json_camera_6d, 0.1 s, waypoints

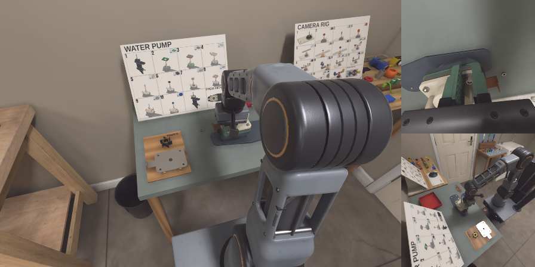R 97 -15 667, 0 66 75, -99 10 -8, 15. Base. Head -14 49. Camera 590, 0 -66 -75
{"arm": {"position": [0.097, -0.015, 0.667], "rotation": [0.130, 0.745, -0.654, -0.991, 0.099, -0.084], "gripper": 0.015}, "base": [0.000, 0.000, 0.000], "head": [-0.249, 0.848]}

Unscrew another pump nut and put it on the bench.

{"arm": {"position": [0.087, -0.017, 0.669], "rotation": [-0.580, 0.611, -0.539, -0.815, -0.438, 0.380], "gripper": 0.015}, "base": [0.000, 0.000, 0.000], "head": [-0.244, 0.847]}
